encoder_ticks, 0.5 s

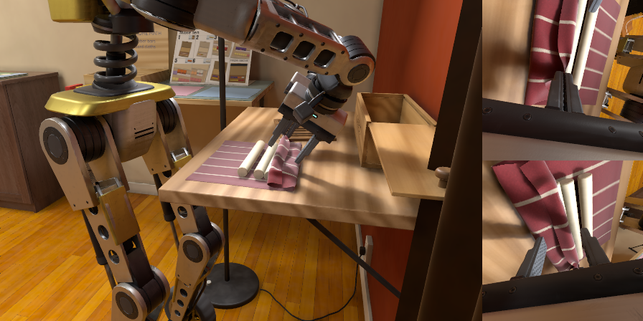R joints 70 0 -99 52 -69 85 -53, 384 42 49, -54 13 -83, -83 -25 50, 52. L joints 47 52 -72 99 101 -71 -31, 340 145 51, -32 -52 -79, -83 -25 50, 2. Torso joints 446. Base. Camera 645 -569 271, -48 80 -35, 86 51 -1
2848,2043,926,2642,1261,3021,1445,52,2582,2635,1228,3173,3191,1239,1691,2,446,0,0,2048

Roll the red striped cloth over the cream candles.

2832,2024,940,2633,1268,2995,1455,52,2582,2635,1228,3172,3192,1238,1690,0,446,0,0,2048
